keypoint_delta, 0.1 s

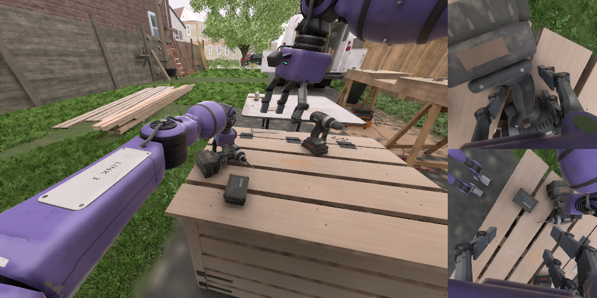R 163 149 413, -13 99 8, -16 -10 98, 106. L -10 440 645, -7 99 16, -34 -17 92, 76. Camera 1307, 0 52 85, 100 0 0

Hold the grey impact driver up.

R500500500500500500500500500 L500510502513506464486493538
